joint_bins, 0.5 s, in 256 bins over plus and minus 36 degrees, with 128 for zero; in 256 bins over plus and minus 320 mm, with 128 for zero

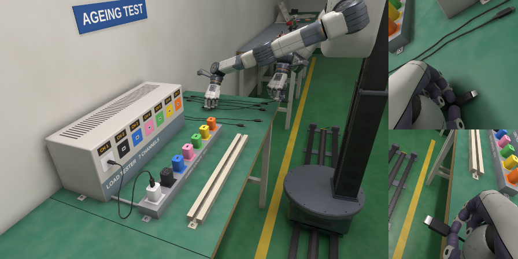R joints 28 4 -71 110 28 -76 14, 292 175 77, -11 4 -99, 36 93 -1, 0, tips 18 38 106, 19 52 107, 6 45 63, -10 42 56, -22 42 51. L joints 65 -4 -93 26 45 -86 134, 669 145 -5, 12 0 -99, 2 -100 0, 0, tips 18 -36 106, 19 -56 108, 6 -43 74, -10 -41 66, -22 -39 59. Torso joints 758. Base. Camera 265 1409 608, 32 -81 -49, -94 -33 -7

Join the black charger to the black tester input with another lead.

128 128 128 128 128 128 128 1 128 128 128 128 128 128 128 128 128 128 128 128 128 128 128 128 129 128 131 128 127 129 1 129 120 122 130 135 122 128 128 127 128 128 127 128 128 127 128 128 128 128
